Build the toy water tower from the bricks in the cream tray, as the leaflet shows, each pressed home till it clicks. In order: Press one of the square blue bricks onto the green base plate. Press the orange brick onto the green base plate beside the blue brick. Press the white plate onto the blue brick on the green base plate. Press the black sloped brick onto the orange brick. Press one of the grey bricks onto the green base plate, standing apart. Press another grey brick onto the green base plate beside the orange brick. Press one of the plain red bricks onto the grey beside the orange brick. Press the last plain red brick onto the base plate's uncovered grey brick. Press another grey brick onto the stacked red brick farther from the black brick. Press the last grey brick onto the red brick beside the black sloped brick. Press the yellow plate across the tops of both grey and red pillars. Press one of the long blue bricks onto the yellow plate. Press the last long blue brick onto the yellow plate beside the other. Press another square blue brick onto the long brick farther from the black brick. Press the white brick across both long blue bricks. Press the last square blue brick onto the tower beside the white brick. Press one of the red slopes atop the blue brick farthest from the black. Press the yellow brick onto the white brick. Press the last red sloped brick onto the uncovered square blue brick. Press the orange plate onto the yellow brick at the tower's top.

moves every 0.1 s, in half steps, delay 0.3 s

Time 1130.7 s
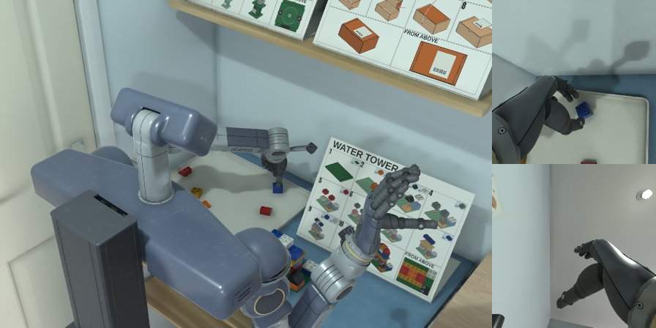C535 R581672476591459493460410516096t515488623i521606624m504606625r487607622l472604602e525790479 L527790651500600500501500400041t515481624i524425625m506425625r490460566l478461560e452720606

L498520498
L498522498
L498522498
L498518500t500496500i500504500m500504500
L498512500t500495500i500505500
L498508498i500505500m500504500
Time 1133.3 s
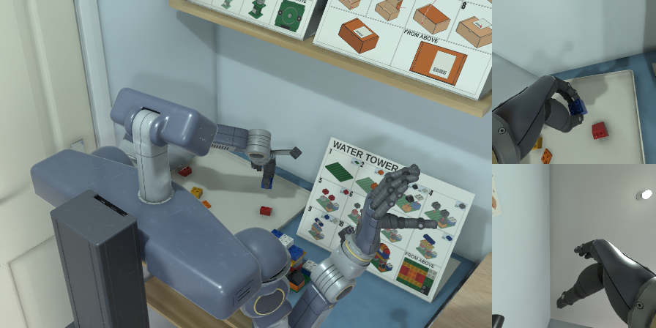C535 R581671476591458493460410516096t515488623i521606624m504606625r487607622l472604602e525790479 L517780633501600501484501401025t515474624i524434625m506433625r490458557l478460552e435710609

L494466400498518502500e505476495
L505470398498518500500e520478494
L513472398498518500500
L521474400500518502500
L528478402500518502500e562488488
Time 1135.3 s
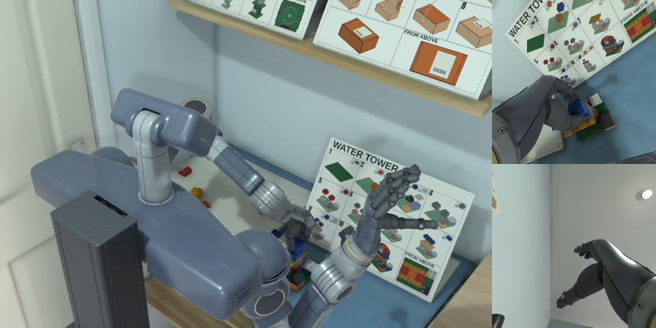C535 R581672476591459493460410516096t515488623i521606624m504606625r487607622l472604602e526790480 L536774559500600500439500421025t515474624i524434625m506433625r490457556l478459551e469705596

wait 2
L495500503t503464484
L493500505500502500500
L493502503
L496502501
L498506500
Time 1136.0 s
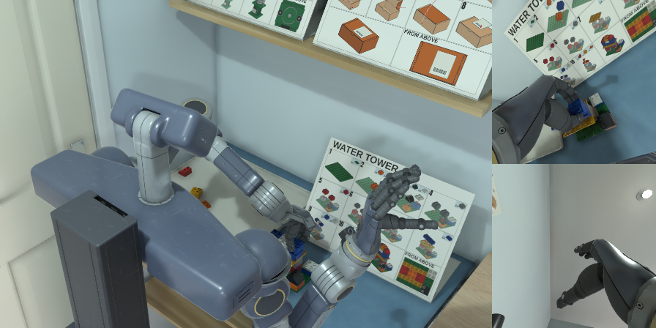C535 R581672476591459493460410516096t515488623i521606624m504606625r487607622l472604602e526790480 L535775559500600500439500421025t514473624i524434625m506433625r490457556l478459551e469706596

L498508500
L496504499
L496500501
L496500499
L497500497
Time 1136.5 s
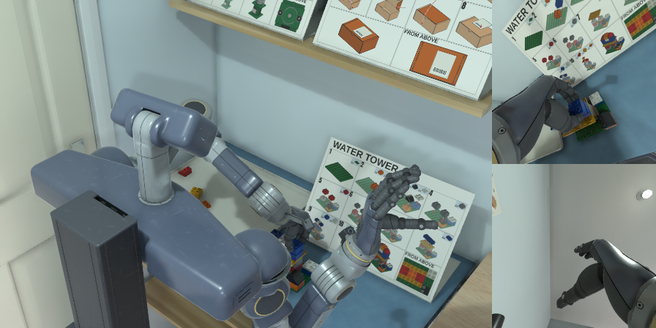C535 R581672476591459493460410516096t515488623i521606624m504606625r487607622l472604602e526790480 L535776559500600500438500421025t514473624i524434625m506433625r490457556l478459551e468707597

L499500496
L502500498
L502500500
L500502502
L498512502
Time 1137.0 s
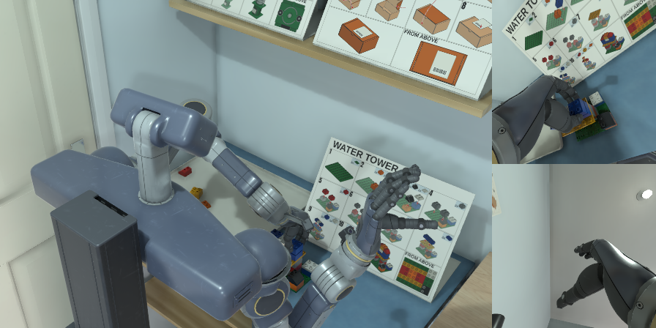C535 R581672476591459493460410516096t515488623i521606624m504606625r487607622l472604602e526790480 L535776559500600500438500421025t514473624i524434625m506433625r490457556l478459551e468707597

L496520499
L496518499
hold
L496514499
hold
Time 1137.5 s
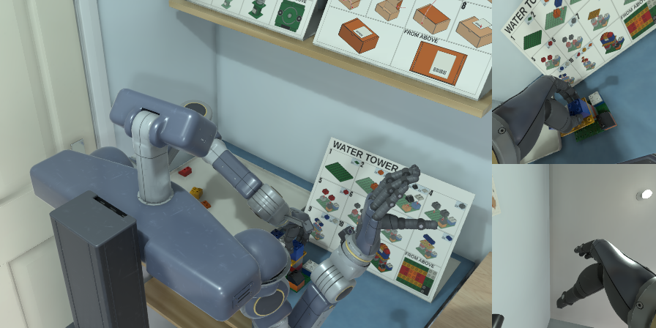C535 R581671476591458493460410516096t515488623i521606624m504606625r487607622l472604602e525790479 L535777559501600500438501421025t514474624i524434625m506433624r490457556l478459551e469708597

hold
L496516499
L496518499
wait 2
L496508499e503494497
L496500499t504472491i498514496m500513496
L496498499t501490498i499505499m500505499
Lt500501500i500499500m500499500
Lt500502500i500498500m500498500
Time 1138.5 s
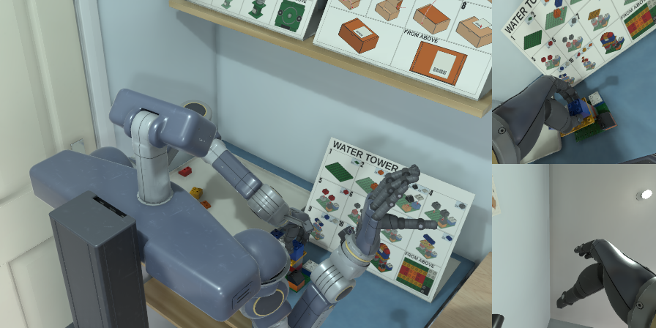C535 R581672476591458493460410516096t515488623i521606624m504606625r487607622l472604602e525790479 L535777559501600500438500421025t514474624i524434625m506433624r490457556l478459551e469707597

Lt500502500i500497500m500497500
L496500499t500503500i500496500m500496500
Lt500504500i500496500m500495500r500500503l500501503
Lt501503500m500497500r500501504
Lt501501500m501500500r500502507l501502506
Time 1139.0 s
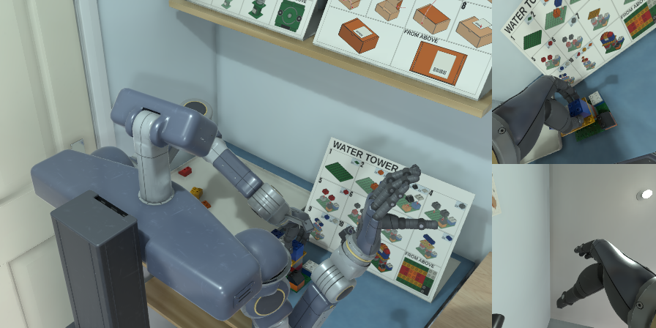C535 R581672476591459493460410516096t515488623i521606624m504606625r487607622l472604602e525790479 L535777559500600500438500421031t514477624i524431625m506430625r490457556l478459551e469707597

Lm500501500r500501504l501501503
Lm500501500r500500504
Lr500500502l500500502
Lr500500502
Lr500500502
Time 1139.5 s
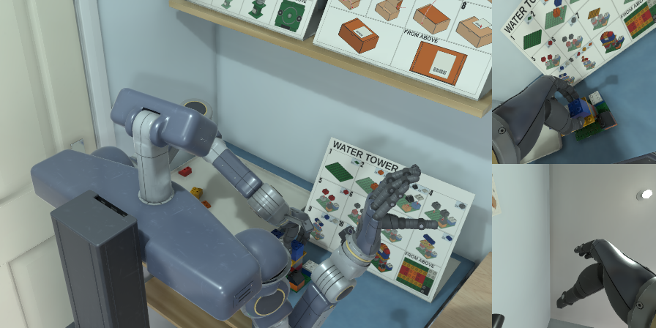C535 R581672476591459493460410516096t515488623i521606624m504606625r487607622l472604602e525790479 L535777559500600499438500421038t515480624i524427625m506427625r490459562l479461556e469707597

Ll500500502e496542509
Lr500501501e493580513
Le490592510
Le494592499
Le494592492
Le493590486
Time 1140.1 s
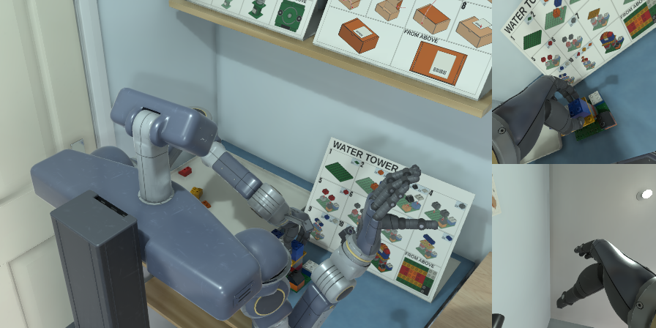C535 R581672476591459493460410516096t515488623i521606624m504606625r487607622l472604602e525790479 L535777559500600499438500421037t515480624i524427625m506427625r490459566l478461559e468715598

Le495586478
Le496582470
Le495578466
Le496574462
Le498570456
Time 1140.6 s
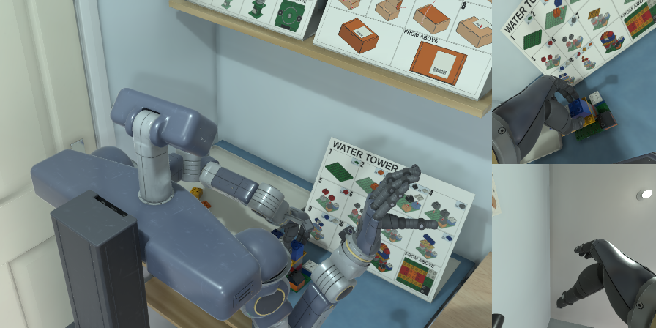C535 R581672476591459493460410516096t515488623i521606624m504606625r487607622l472604602e525790479 L535777559500600499438500421037t515480624i524427625m506427625r490460566l478461559e466740596

Le497564452
Le498552456
hold
hold
hold
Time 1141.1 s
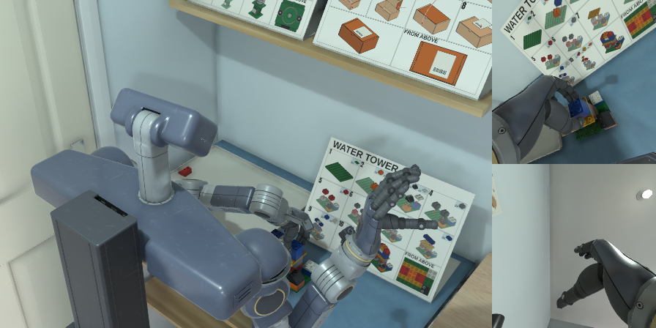C535 R581672476591459493460410516096t515488623i521606624m504606625r487607622l472604602e525790479 L535777559500600499438499421037t515480624i524427625m506427625r490460566l478461559e465760584

hold
hold
L498484500
L498468502t500501500i500498500m500498500
L492458506
L484454517e503460531
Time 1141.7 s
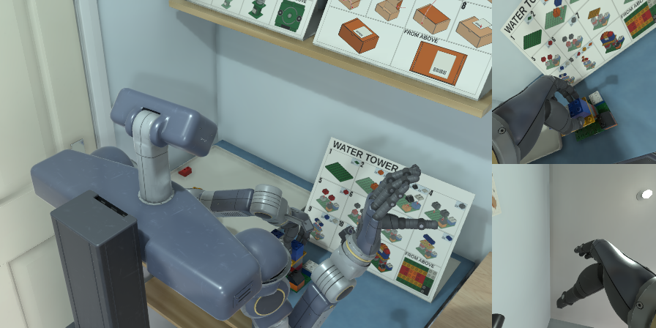C535 R581672476591459493460410516096t515488623i521606624m504606625r487607622l472604602e525790479 L535777559500600500438500421037t515480624i524427625m506427625r490460566l478461559e465763582

L465458543e474458551
L447468570e445480551
L436480582e422490552
L436488584e406476561
L436494584e392462560
